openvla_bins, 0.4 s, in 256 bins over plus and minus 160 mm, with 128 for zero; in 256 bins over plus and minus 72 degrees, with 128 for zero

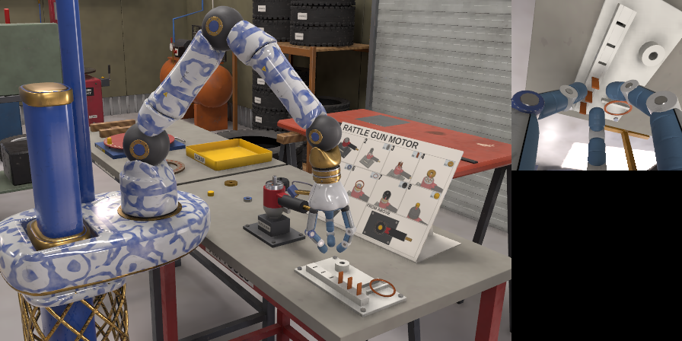R 168 163 1246, 10 96 26, 90 -20 38, 24, tips 0 -20 146, 17 9 146, -17 10 147. Base. Camera 637, 0 -95 -30

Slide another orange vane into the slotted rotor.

138 159 125 131 115 133 42 128 128 128 128 128 128 128 128 128 128 128 128
